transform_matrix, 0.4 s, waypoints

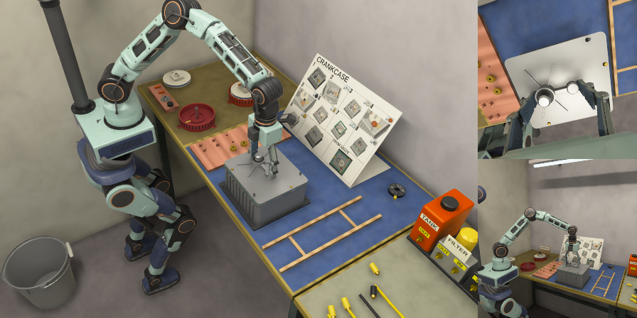R 310 -480 126, 0 0 -100, -2 -100 0, 93. Base. Camera -249 -1235 1061, 38 61 -70, 85 -53 0
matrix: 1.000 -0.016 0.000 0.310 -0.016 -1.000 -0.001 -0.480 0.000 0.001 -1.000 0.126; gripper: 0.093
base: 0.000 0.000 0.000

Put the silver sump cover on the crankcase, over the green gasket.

matrix: 1.000 -0.016 -0.005 0.309 -0.016 -1.000 -0.008 -0.479 -0.005 0.008 -1.000 0.126; gripper: 0.104
